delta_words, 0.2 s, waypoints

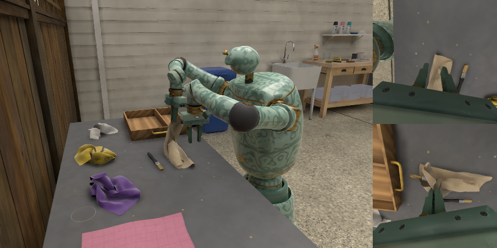R -63 410 1233, -9 100 -4, 65 3 -76, 2. L 33 430 1025, 0 100 0, -95 0 -32, 30. Base. Camera 563, 0 33 94, 100 0 0

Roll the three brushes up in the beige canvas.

R left 10 up 25 near 4 tipnear 1 ccw 3 tipleft 2 open 1 L right 0 tipright 1 B500500500
